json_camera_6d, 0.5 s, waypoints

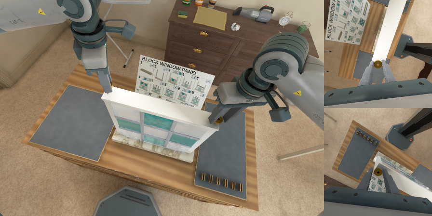R 186 35 506, -10 48 87, -99 7 -15, 40. L -175 -77 500, -10 48 87, 20 87 -45, 29. Base. Camera 878, 10 -48 -87
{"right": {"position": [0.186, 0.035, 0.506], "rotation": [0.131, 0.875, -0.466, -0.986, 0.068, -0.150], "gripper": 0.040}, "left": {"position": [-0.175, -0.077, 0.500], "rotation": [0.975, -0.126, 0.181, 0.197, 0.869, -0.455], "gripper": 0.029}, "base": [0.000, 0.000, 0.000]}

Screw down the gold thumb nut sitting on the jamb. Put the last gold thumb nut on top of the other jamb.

{"right": {"position": [0.186, 0.035, 0.507], "rotation": [0.422, 0.813, -0.400, -0.901, 0.328, -0.285], "gripper": 0.040}, "left": {"position": [-0.169, -0.078, 0.500], "rotation": [0.975, -0.126, 0.182, 0.197, 0.869, -0.454], "gripper": 0.000}, "base": [0.000, 0.000, 0.000]}
